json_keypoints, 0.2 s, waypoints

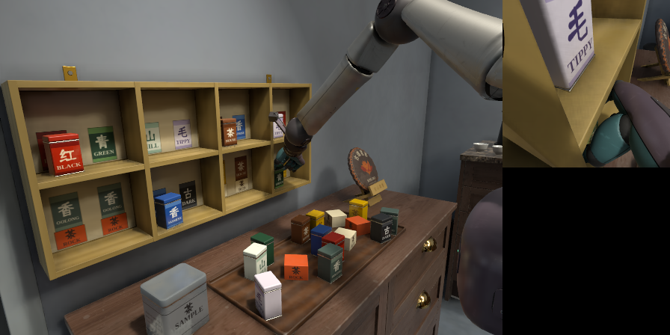R 751 -277 1006, 66 10 -75, 15 -99 0, 49, tips 15 15 124, 24 80 125, 6 79 125, -10 43 56, -22 42 51. Base. Camera 99 472 1241, 70 -68 -22, -70 -71 -4
{"arm": {"points": [671.7, -289.0, 1095.4, 745.5, -242.5, 1005.9, 755.8, -311.1, 1005.7], "thumb": [14.7, 14.7, 124.4], "index": [23.7, 79.7, 125.3], "middle": [6.5, 78.7, 125.2], "ring": [-9.6, 42.8, 55.9], "little": [-22.0, 41.7, 50.9]}, "base": [0.0, 0.0, 0.000]}

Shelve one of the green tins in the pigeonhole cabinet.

{"arm": {"points": [672.4, -288.0, 1093.3, 746.0, -237.8, 1004.1, 757.4, -314.3, 1004.0], "thumb": [14.7, 10.7, 124.4], "index": [23.7, 83.7, 125.3], "middle": [6.5, 82.7, 125.2], "ring": [-9.6, 41.7, 57.9], "little": [-22.0, 40.7, 52.9]}, "base": [-0.1, -0.1, 0.000]}
